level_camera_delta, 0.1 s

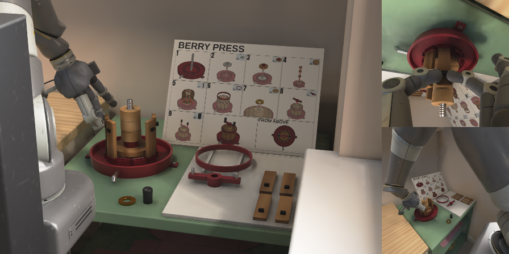R -224 574 1519, 45 89 7, -9 -3 99, 7, tips 0 -18 158, 30 95 176, 0 12 161, -30 108 170. Base. Camera 683, 0 36 93, 100 -1 0

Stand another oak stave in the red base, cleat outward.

R495486499500500500512t500495500i500515492m500508500r500508494 B500500500
